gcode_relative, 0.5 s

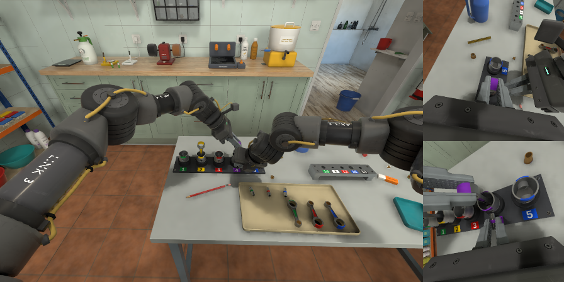R 640 -59 869, 48 30 -82, 8 -95 -30, 11. L 691 -52 931, 5 -64 -77, -100 -8 0, 14. Base. Camera 137 7 1371, 79 7 -61, 8 -100 0

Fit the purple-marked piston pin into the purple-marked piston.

T1 G91 G1 X4.7 Y0.1 Z-1.0 A1.3 B1.9 C0.7 S6.5
T2 G91 G1 X-0.4 Y-0.1 Z-0.2 A0.0 B0.0 C0.0 S8.8
